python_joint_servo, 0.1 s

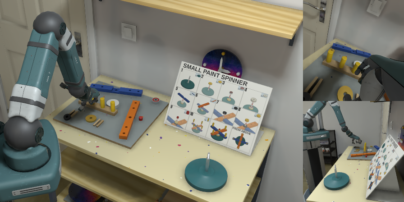R joints -59 38 124 -23 28, 305 464 92, -17 26 -95, 80 60 2, 35, tips 14 12 112, 15 81 113, 6 43 75. Torso joints 741. Camera 171 -995 1135, 23 78 -57, 96 -27 2
arm.servo_j([-1.030, 0.665, 2.156, -0.406, 0.483])
arm.gripper.move(0.035)
arm.move_thumb(0.014, 0.012, 0.112)
arm.move_index(0.015, 0.081, 0.113)
arm.move_middle(0.006, 0.043, 0.075)
torso.move(0.741)

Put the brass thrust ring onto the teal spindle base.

arm.servo_j([-1.018, 0.758, 2.141, -0.511, 0.625])
arm.move_thumb(0.015, 0.013, 0.111)
